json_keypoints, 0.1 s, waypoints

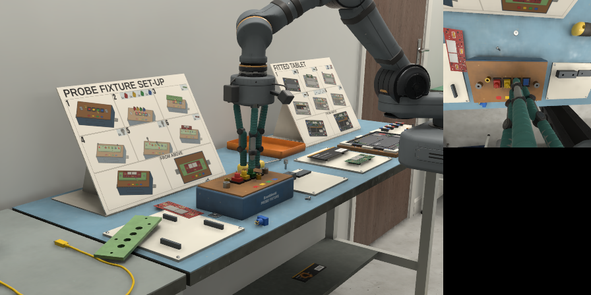R 401 430 95, 0 0 -100, 69 -72 0, 19. Base. Camera -339 1498 429, 59 -77 -23, -79 -61 1
{"arm": {"points": [400.2, 429.6, 214.6, 387.3, 443.6, 94.5, 414.3, 415.6, 94.6]}, "base": [0.0, 0.0, 0.000]}

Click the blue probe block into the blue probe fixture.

{"arm": {"points": [383.9, 447.2, 231.6, 359.8, 466.0, 111.5, 409.2, 428.8, 111.7]}, "base": [0.0, 1.0, 0.000]}
